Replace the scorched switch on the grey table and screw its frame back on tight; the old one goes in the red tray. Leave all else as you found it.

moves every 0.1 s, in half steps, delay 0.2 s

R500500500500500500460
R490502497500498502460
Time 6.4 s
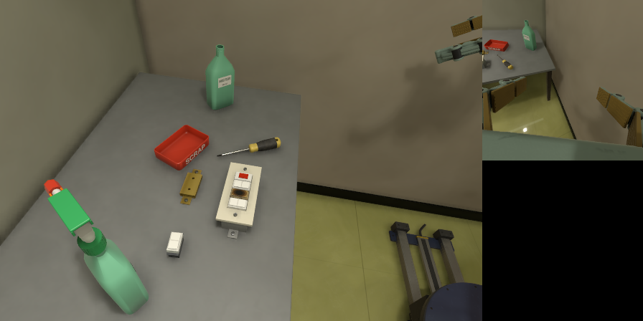C547 R637580440441565548561496579176e690407390

R476506493500496504460
R451516487502490508460
R425526480503484512460
R407536475503482514460
R399542470503480516460
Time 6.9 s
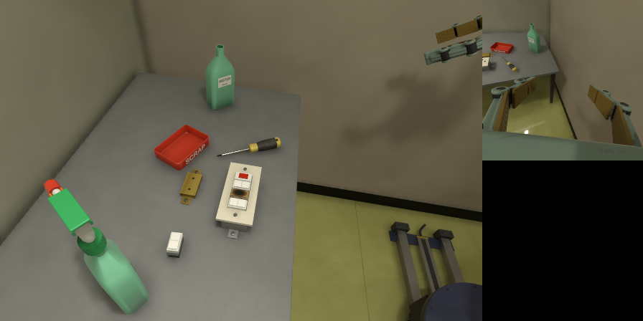C547 R627583437435561545555498583132e684413394

R398546468503478518460
R397550470503476520460
R397552470503476520470
R397552470503478520500
R397552470503478520500
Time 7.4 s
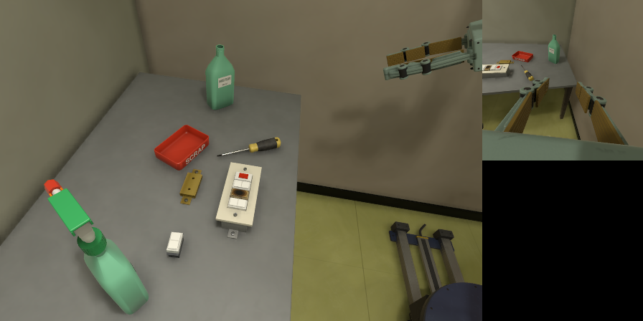C547 R600595429420550533539502592061e664435408

R397552470503478520500
R397554470503476520500
R397554470503476518500
R399554472503478518500
R399554470503478518500
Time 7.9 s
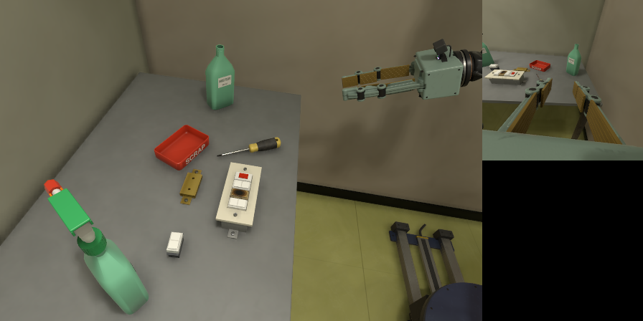C547 R572609422408536516519505598060e645461415

R399554472503480518500
R397554472503480518500
R397554472503480518500
R397554472503480518500
R399552472503480518500
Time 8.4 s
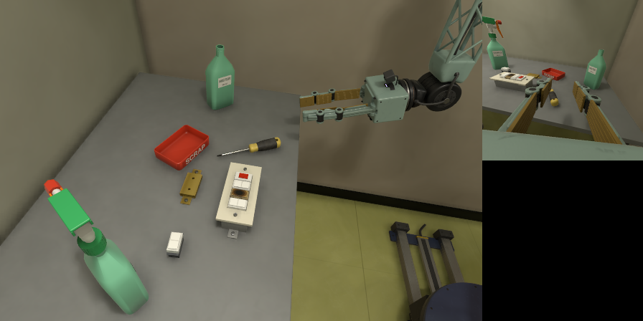C547 R544623415402520498498504600060e627488415

R403550473503482516500
R423538478503488512500
R449526485502492508500
R472512492
hold
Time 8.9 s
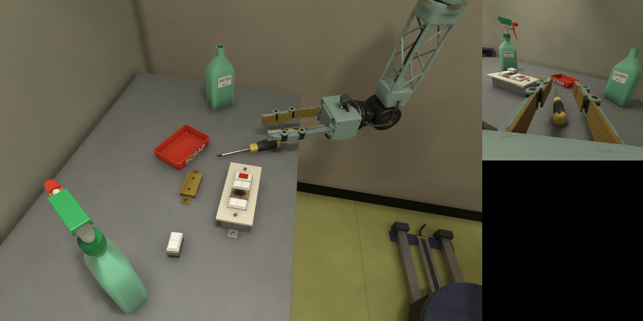C547 R522634408402507482482500598060e615511411

R498500500
hold
hold
hold
hold
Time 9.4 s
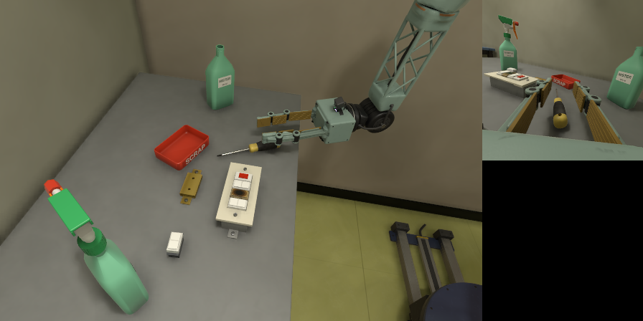C547 R520635408402507482482500598060e614512411

hold
R500510500
R498522500
R494540500
R492552500
R494554500500500500500
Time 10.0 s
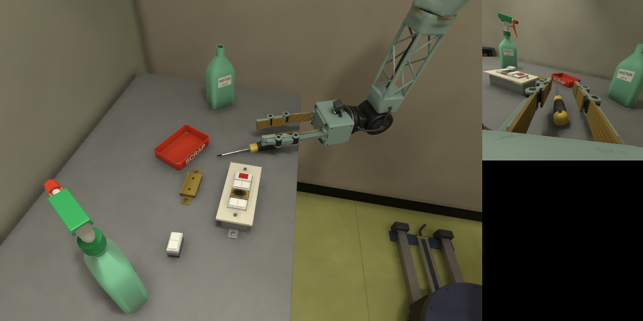C547 R520640408402507482482500598060e614517411

R498542500
R500528500
R500516500
hold
hold
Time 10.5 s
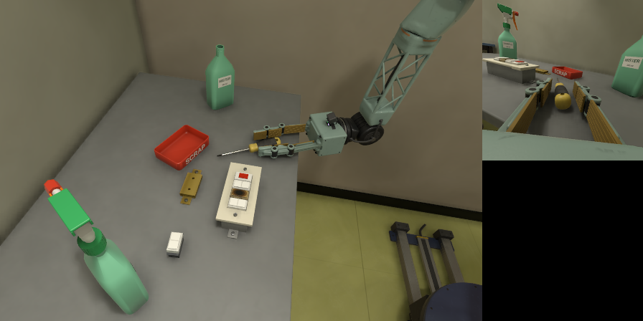C547 R519650408402507482482500598060e613527411

hold
hold
hold
hold
R498504498
R494506498500500500460
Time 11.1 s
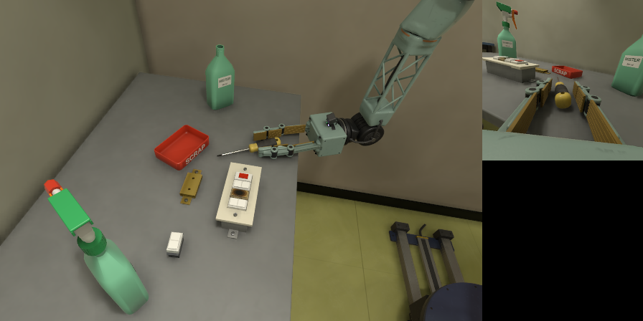C547 R519650408402507482482500598060e613527411

R496504500500500500460
R498500500500500500460
R500500500500500500460
R500500500500500500460
hold
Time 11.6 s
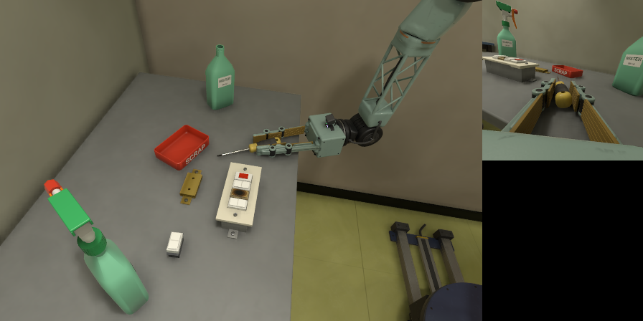C547 R518651408402507482482500598034e612528411

hold
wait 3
R500500500500500500519
hold
hold
hold
